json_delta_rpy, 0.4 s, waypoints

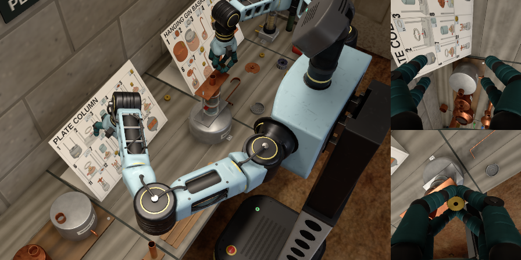R 401 -141 300, 0 0 -100, -59 -81 0, 0, tips 19 -5 131, 19 7 132, -19 6 130, -19 -6 130. L 512 304 302, 34 6 -94, -94 2 -34, 79, tips 19 48 131, 19 -47 131, -19 -48 131, -19 48 131. Base. Camera -86 756 1358, 32 -48 -82, -83 -56 0

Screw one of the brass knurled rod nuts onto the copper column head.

{"right": {"position": {"x": -0.4, "y": 1.7, "z": -5.0}, "rotation": {"roll": 0.7, "pitch": -0.1, "yaw": 0.0}, "thumb": {"thumb_x": -0.2, "thumb_y": 8.1, "thumb_z": -3.6}, "index": {"index_x": 0.0, "index_y": -13.7, "index_z": -7.2}, "middle": {"middle_x": 0.0, "middle_y": -10.2, "middle_z": -5.0}, "ring": {"ring_x": 0.0, "ring_y": 10.3, "ring_z": -5.1}}, "left": {"position": {"x": 0.1, "y": 0.2, "z": -0.1}, "thumb": {"thumb_x": 0.0, "thumb_y": -0.5, "thumb_z": -0.1}, "index": {"index_x": 0.0, "index_y": -0.3, "index_z": 0.0}, "middle": {"middle_x": 0.0, "middle_y": -0.4, "middle_z": 0.0}, "ring": {"ring_x": 0.0, "ring_y": 0.3, "ring_z": 0.0}}}
